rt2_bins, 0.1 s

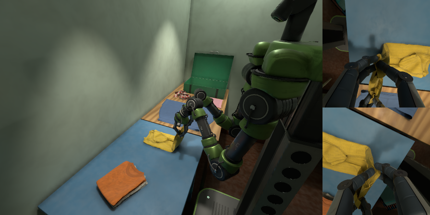R 414 -123 157, -3 4 -100, -89 -45 1, 0, tips 0 -12 144, 12 4 147, -12 4 146. L 415 5 157, -3 0 -100, 100 1 -3, 0, tips 0 8 144, 12 -4 147, -12 -3 147. Base. Camera 210 761 742, 37 -81 -46, -90 -43 2

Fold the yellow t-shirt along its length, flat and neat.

0 135 129 130 128 128 128 255 128 128 128 128 128 128 128 128 128 135 128 129 128 129 128 255 128 128 128 128 128 128 128 128 128 128 128 128
